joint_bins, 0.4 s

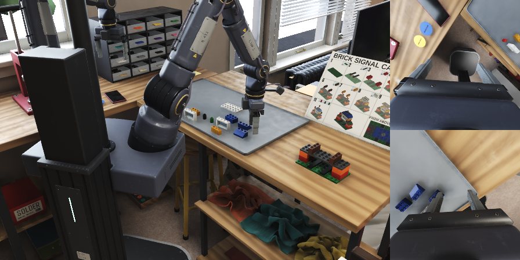R joints 13 20 -34 118 -7 31 33, 300 -441 80, 0 -1 -100, -95 -32 0, 60. L joints -20 17 -9 98 -18 71 19, 433 186 269, 0 0 -100, 0 -100 0, 110. Torso joints 528. Base. Camera -863 -585 700, 84 27 -48, 29 -96 -3

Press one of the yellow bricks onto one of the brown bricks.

101 133 138 144 109 117 124 140 128 128 128 128 128 128 128 255 128 128 128 128
